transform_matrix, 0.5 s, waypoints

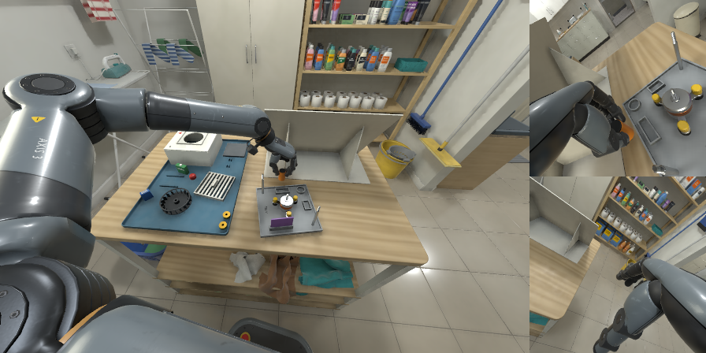R 380 -418 372, 1 0 -100, 100 0 1, 96, tips 17 -13 122, 29 106 123, 6 107 125, -18 107 121. L 580 73 81, -1 0 -100, -32 95 0, 16, tips 17 -30 123, 25 -61 125, 6 -62 125, -13 -42 57. Base. Head 15 45. Camera 129 20 512, 68 18 -71, 25 -97 0
right matrix: -0.005 1.000 0.009 0.380 1.000 0.005 -0.001 -0.418 -0.001 0.009 -1.000 0.372; gripper: 0.096; thumb: 0.017 -0.013 0.122; index: 0.029 0.106 0.123; middle: 0.006 0.107 0.125; ring: -0.018 0.107 0.121
left matrix: -0.949 -0.316 -0.008 0.580 -0.316 0.949 -0.003 0.073 0.009 0.000 -1.000 0.081; gripper: 0.016; thumb: 0.017 -0.030 0.123; index: 0.025 -0.061 0.125; middle: 0.006 -0.062 0.125; ring: -0.013 -0.042 0.057
base: 0.000 0.000 0.000
head: 0.254 0.790

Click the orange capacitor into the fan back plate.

right matrix: -0.005 1.000 0.009 0.380 1.000 0.005 0.000 -0.419 0.000 0.009 -1.000 0.372; index: 0.029 0.106 0.124
left matrix: -0.878 -0.479 -0.005 0.572 -0.479 0.878 -0.010 -0.001 0.010 -0.006 -1.000 0.068; gripper: 0.001; thumb: 0.021 -0.059 0.111; index: 0.024 -0.046 0.119; middle: 0.006 -0.047 0.118
